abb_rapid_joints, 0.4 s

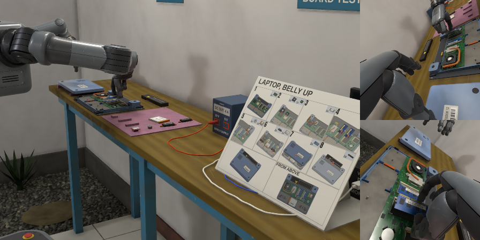R joints 61 60 -68 112 86 -41 -7, 547 -28 41, 0 11 -99, 37 92 11, 12, tips 17 26 108, 26 65 109, 6 45 65, -13 42 58. L joints 30 70 -14 91 115 -71 -53, 590 320 123, 11 -24 -97, -38 89 -26, 96, tips 17 13 122, 29 -106 123, 6 -107 125, -18 -107 121. Torso joints 568. Base. Camera -519 -1682 490, 63 73 -27, 76 -65 0
T_ROB_R: MoveAbsJ [61.2,59.9,-67.7,112.5,85.8,-41.1,-6.7], vmax, fine, tool0;
T_ROB_R: g_MoveTo 11.9;
T_ROB_R: Set_thumb [16.8,26.5,107.7];
T_ROB_R: Set_index [25.6,64.8,109.0];
T_ROB_R: Set_middle [5.6,44.8,65.4];
T_ROB_R: Set_ring [-13.4,41.9,58.2];
T_ROB_L: MoveAbsJ [30.0,70.5,-14.4,91.2,115.3,-71.3,-53.1], vmax, fine, tool0;
T_ROB_L: g_MoveTo 96.0;
T_ROB_L: Set_thumb [16.9,12.7,122.0];
T_ROB_L: Set_index [29.1,-106.0,123.5];
T_ROB_L: Set_middle [5.6,-106.9,124.6];
T_ROB_L: Set_ring [-18.0,-107.0,121.0];
Set_torso [568.3];
Set_base [0.0,0.0,0.0];

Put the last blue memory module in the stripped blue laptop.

T_ROB_R: MoveAbsJ [59.7,58.6,-68.8,111.5,82.9,-39.3,-6.0], vmax, fine, tool0;
T_ROB_R: g_MoveTo 0.0;
T_ROB_R: Set_thumb [17.4,29.2,106.3];
T_ROB_R: Set_index [25.6,61.1,107.5];
T_ROB_R: Set_middle [5.6,44.4,65.7];
T_ROB_R: Set_ring [-13.3,41.9,58.2];
T_ROB_L: MoveAbsJ [30.0,70.4,-14.4,91.2,115.3,-71.3,-53.2], vmax, fine, tool0;
